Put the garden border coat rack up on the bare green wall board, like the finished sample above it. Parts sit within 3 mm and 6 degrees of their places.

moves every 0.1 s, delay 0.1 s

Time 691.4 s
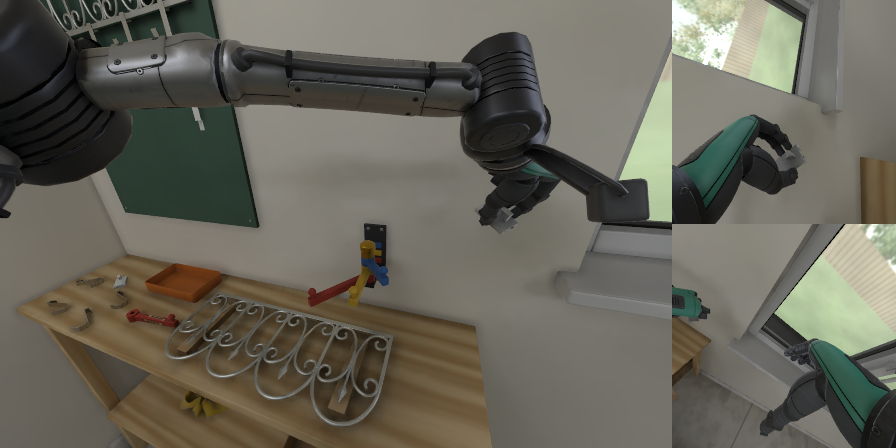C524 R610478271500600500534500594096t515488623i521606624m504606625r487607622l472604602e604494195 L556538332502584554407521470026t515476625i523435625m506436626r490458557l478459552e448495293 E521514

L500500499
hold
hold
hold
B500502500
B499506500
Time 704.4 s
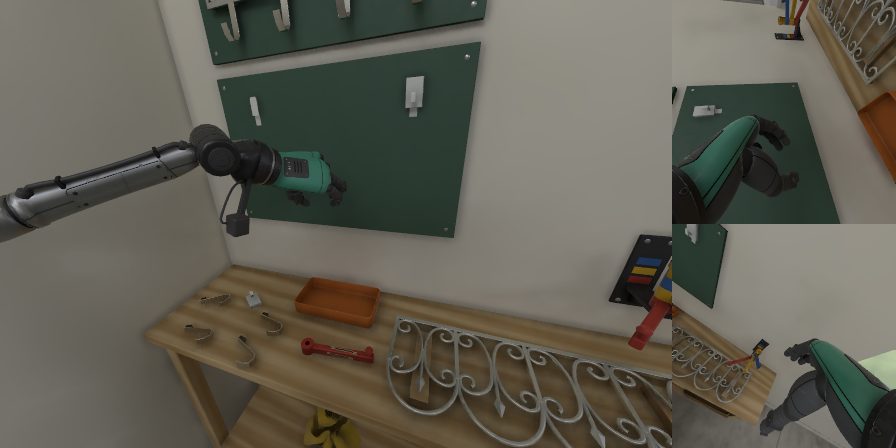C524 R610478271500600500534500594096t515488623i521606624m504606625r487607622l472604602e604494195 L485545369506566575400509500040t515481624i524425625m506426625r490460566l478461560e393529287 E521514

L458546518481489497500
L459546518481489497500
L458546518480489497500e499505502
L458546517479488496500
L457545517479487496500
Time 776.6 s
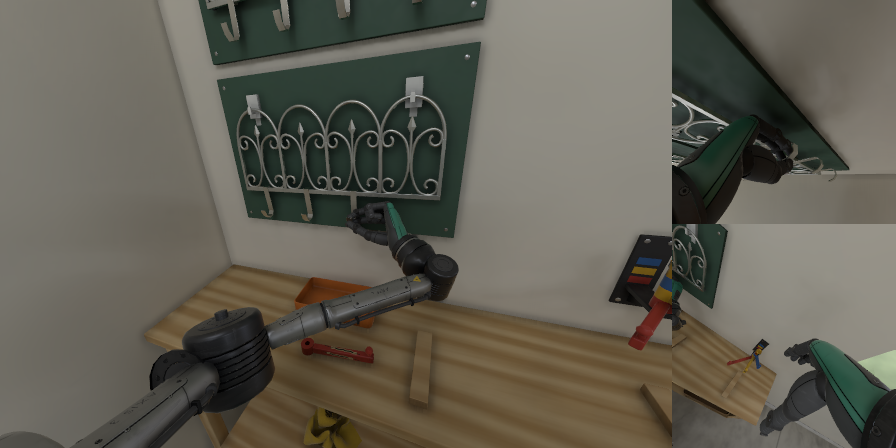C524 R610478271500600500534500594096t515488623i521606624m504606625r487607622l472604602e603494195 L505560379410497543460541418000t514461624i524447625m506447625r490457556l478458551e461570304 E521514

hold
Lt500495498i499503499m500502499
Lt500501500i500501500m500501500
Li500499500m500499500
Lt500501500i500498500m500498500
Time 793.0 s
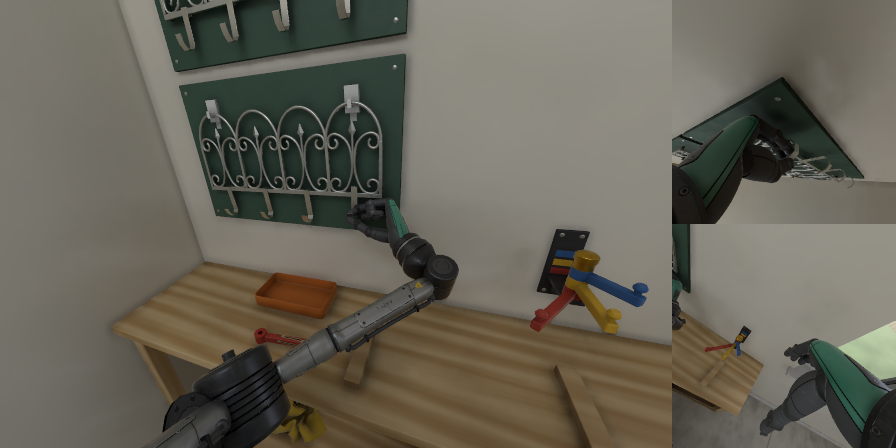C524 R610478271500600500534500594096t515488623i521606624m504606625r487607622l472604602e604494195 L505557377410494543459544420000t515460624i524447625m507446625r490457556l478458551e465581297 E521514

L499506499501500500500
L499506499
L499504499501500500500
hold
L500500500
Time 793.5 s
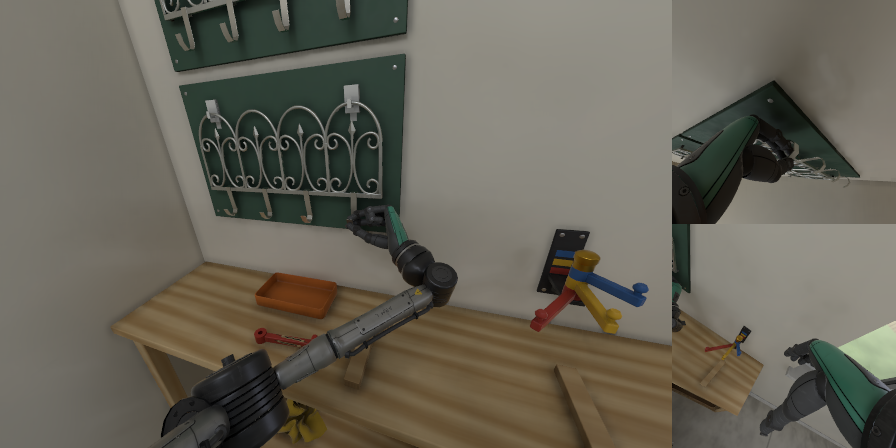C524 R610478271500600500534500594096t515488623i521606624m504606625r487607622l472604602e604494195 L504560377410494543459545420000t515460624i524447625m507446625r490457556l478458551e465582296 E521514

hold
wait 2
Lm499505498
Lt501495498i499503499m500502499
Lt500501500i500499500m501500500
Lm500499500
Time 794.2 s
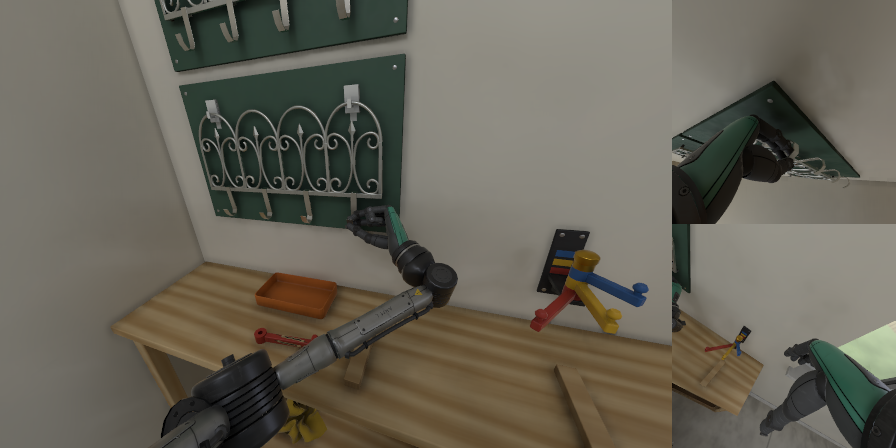C524 R610478271500600500534500594096t515488623i521606624m504606625r487607622l472604602e604494195 L505560377410494543459545421000t515460624i524446626m507445625r490457556l478458551e465582296 E521514

Lt500501500i500498500m500498500
Lt500502500i500498500m500497500
Lt500503500i500497500m500497500
Lt500508500i500492500m500492500r500501502l500501501
Lm499494500r500502506l501503503
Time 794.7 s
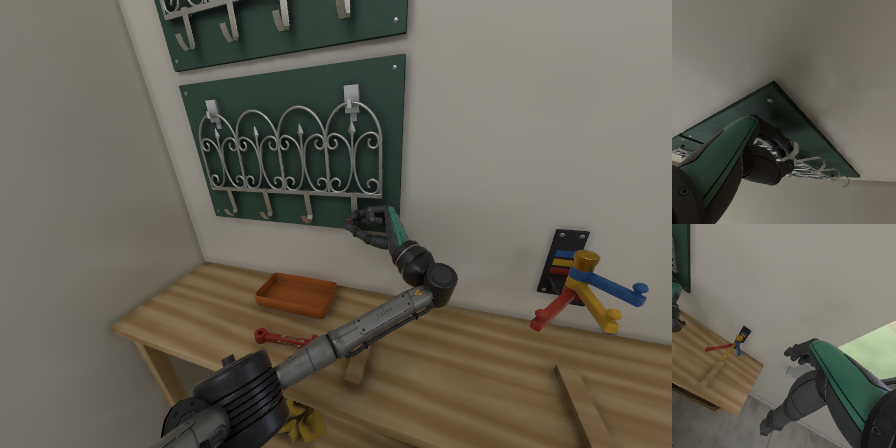C524 R610478271500600500534500594096t515488623i521606624m504606625r487607622l472604602e604494195 L505560377410494543459545421006t515464624i524443626m507442625r490457556l478458551e465582296 E521514

Lt500506500r500502504l501502506
Lr500501507l500501504
Lr500501505l500500502
Lr500501505l500500502
Lr500500502
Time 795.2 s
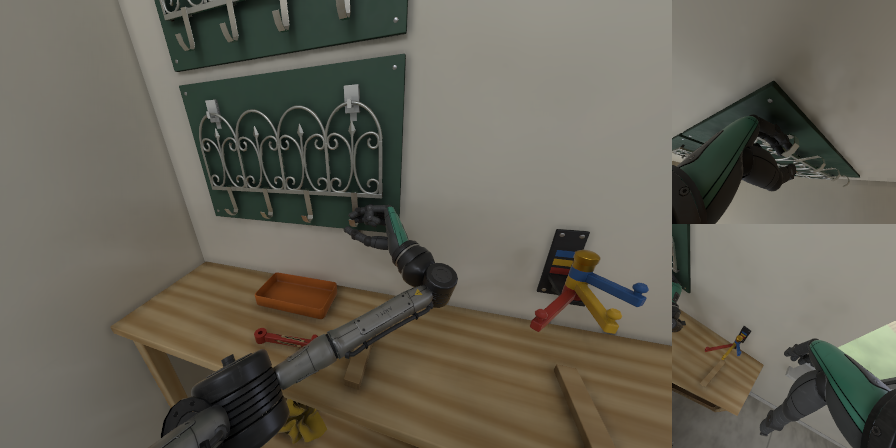C524 R610478271500600500534500594096t515488623i521606624m504606625r487607622l472604602e604494195 L505560377410494543459545421019t515470624i524436626m506436625r490459564l478460556e465582296 E521514

Lr500500501
Ll500500502
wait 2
L504500498
L510500495l501501501
L514500492500499499500
L516500490499498499500
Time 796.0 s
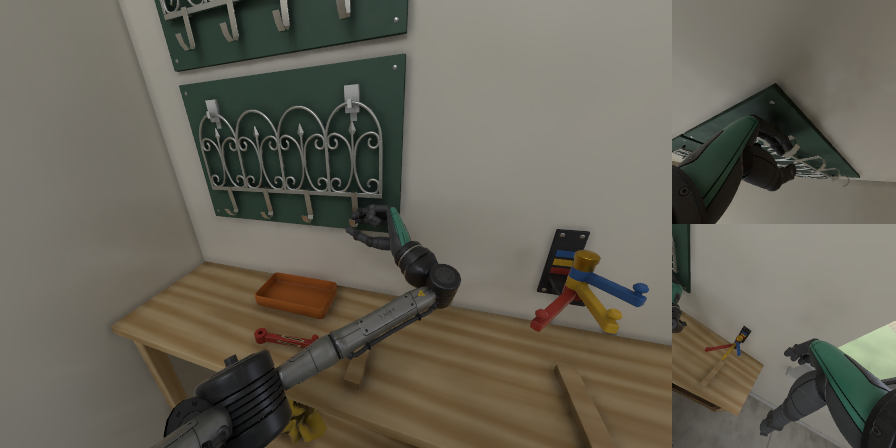C524 R610478271500600500534500594096t515488623i521606624m504606625r487607622l472604602e604494195 L506560376410494543459545420019t515471624i524436626m506436625r490460566l478460559e466582296 E521514

L510501482497496499500
L501502471494492498500e506503496
L490503460494491498500e495510496
L482503453495493498500e484516495
L478506455499499500500
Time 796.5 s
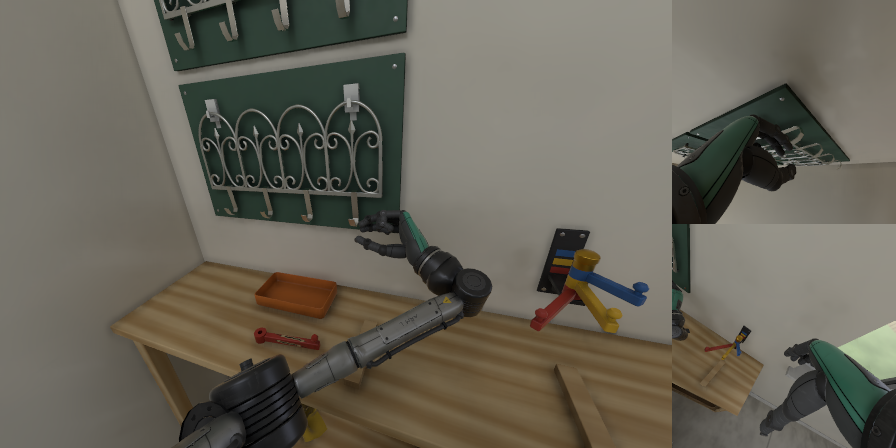C524 R610478271500600500534500594096t515488623i521606624m504606625r487607622l472604602e603494195 L509561364406499535468541414019t515471624i524436626m506436625r490460566l479461560e470583294 E521514

L478509461504505502500
L482509472507508502500
L488507482506507502500e473515492
L494504491504504501500e485510494
Le494505497
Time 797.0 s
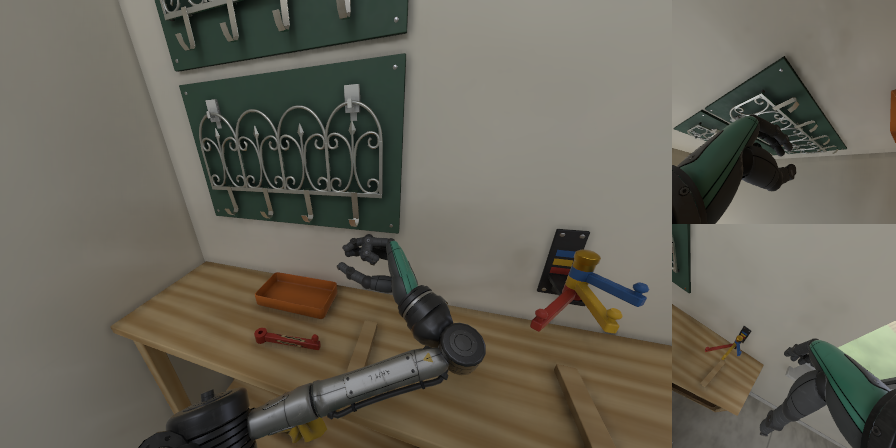C524 R610478271500600500534500594096t515488623i521606624m504606625r487607622l472604602e604494195 L500565347409495542461544419019t515471624i524436626m506436625r490460566l479461560e454593290 E521514

hold
L499499500
hold
hold
L500500500
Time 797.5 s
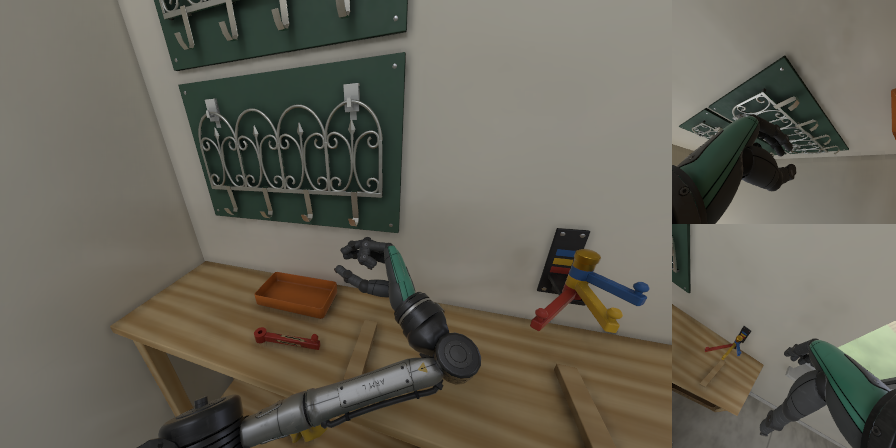C524 R610478271500600500534500594096t515488623i521606624m504606625r487607622l472604602e603494195 L499565346410494543460545420019t515471624i524436626m506436625r490460566l479461560e453594290 E521514

hold
hold
hold
hold
hold
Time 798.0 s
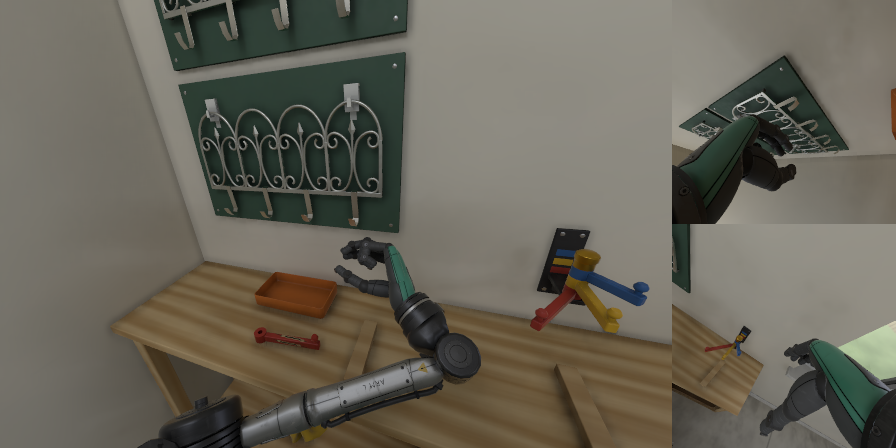C524 R610478271500600500534500594096t515488623i521606624m504606625r487607622l472604602e603494195 L499565346410494542460545420019t515471624i524436626m506436625r490460566l479461560e453594290 E521514

done
